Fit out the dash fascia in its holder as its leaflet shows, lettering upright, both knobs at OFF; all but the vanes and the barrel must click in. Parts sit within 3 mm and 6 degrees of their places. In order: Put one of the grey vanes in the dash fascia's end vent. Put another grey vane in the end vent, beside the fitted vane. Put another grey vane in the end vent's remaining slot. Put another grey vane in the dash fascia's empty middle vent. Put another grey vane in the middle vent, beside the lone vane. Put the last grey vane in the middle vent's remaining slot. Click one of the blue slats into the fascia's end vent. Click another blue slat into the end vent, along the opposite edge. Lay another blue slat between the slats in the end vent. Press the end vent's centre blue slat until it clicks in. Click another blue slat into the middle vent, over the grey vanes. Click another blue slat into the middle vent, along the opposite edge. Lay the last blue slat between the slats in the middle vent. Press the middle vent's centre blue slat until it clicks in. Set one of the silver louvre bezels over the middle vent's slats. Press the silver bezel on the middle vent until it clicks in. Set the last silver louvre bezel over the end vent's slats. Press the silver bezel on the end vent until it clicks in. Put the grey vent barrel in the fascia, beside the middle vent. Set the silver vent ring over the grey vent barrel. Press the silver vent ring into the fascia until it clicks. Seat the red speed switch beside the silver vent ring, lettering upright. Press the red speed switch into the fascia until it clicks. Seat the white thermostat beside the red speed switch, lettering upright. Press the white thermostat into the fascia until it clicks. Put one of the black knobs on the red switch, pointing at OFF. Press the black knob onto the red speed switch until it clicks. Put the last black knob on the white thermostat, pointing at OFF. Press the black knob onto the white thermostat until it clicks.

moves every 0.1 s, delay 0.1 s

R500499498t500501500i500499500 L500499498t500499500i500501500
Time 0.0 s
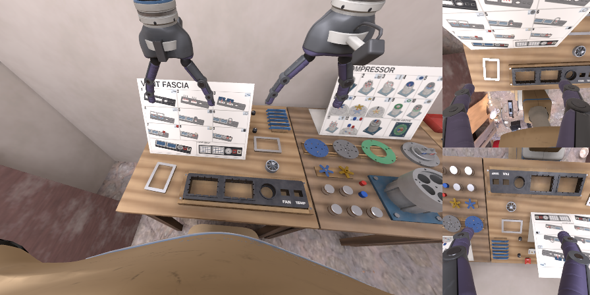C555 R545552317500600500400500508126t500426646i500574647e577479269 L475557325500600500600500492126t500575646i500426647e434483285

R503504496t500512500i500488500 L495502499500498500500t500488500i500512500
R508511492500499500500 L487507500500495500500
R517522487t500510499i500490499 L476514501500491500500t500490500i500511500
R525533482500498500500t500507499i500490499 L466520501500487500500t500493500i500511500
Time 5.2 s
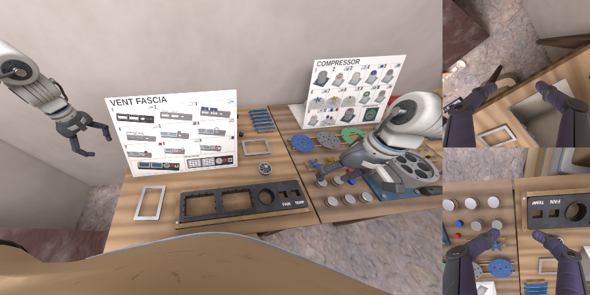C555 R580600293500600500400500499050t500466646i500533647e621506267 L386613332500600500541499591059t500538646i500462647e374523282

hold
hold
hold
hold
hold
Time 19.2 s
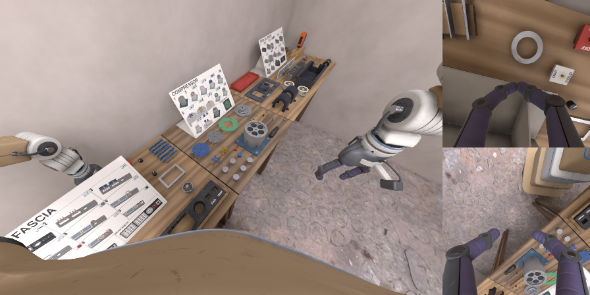C555 R580600294500600500400500499050t500466646i500533647e626520271 L372661311500600500537500593000t500508647i500496646e367551273

L495498492500501500500i500504498
L488499483500503500500t500498499i500501499
L477500471500504501500t500503499i500495500
L469501464501506501500t500506499i500491500
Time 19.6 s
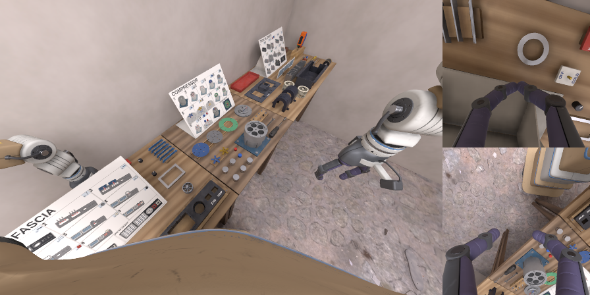C555 R580600294500600500400500499050t500466646i500533647e625520270 L369661306500600500540500592000t500509646i500495646e365550270

L462502466503506505500t500506500i500491501
L459504472505506509500
L460507489508504515500i500497500
L464510504510502518500i500499500
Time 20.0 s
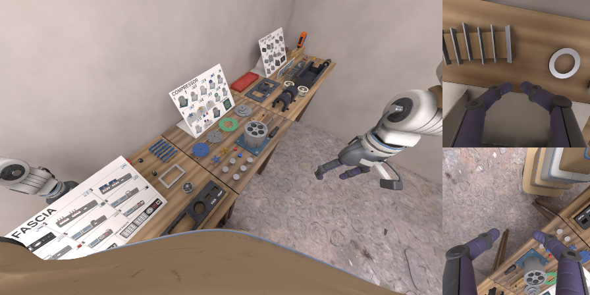C555 R580600294500600500400500499050t500466646i500533647e626520271 L352663294491599505547500588012t500515646i500486647e361548259

L474515510508500515500t500499500i500501500
L482518509505500510500i500501500
L490517507503500506500
L496512503
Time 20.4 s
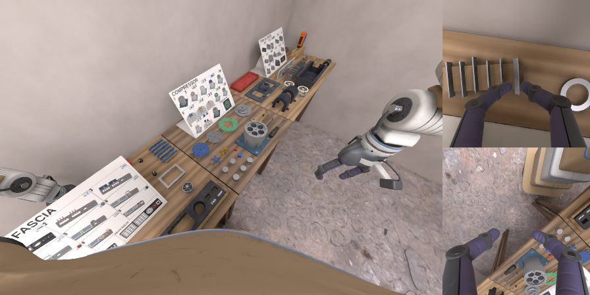C555 R580600294500600500400500499050t500466646i500533647e626520271 L341670298473595514548501588011t500514646i500486647e362552261

L500505500
L501501499501500500500
hold
hold
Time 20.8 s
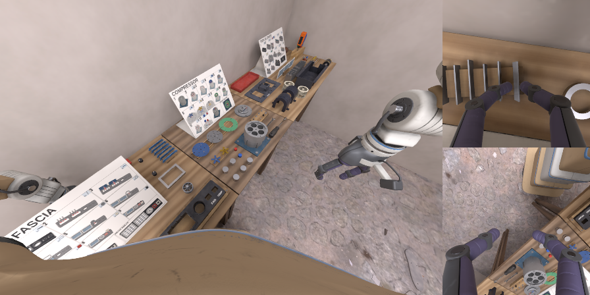C555 R580600294500600500400500499050t500466646i500533647e626520271 L340673299472595515548500588011t500514646i500486647e364555263

L499503502
L498508504
L498509501
L499506497
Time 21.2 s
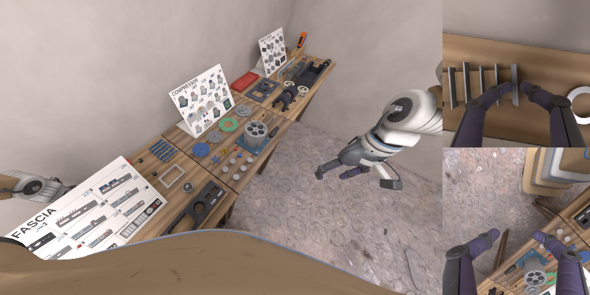C555 R580600294500600500400500499050t500466646i500533647e626520271 L340675300472595515548500588011t500514646i500486647e365557265

hold
L501500498
hold
Li500498501
